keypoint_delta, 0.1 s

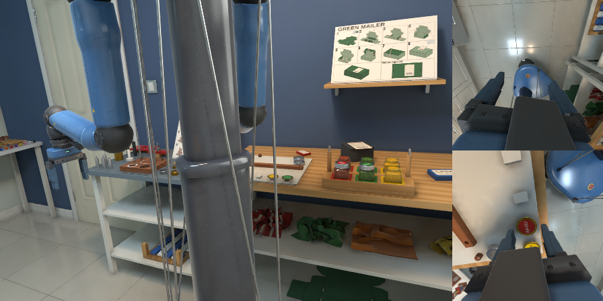R -8 436 1330, 0 100 0, -42 0 -91, 56. L -563 339 1014, 0 100 0, 61 0 79, 94. Base. Camera 1284, -2 26 97, 100 7 0

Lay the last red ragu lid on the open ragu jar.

R505515500500501499500500499 L500500500 B500500500
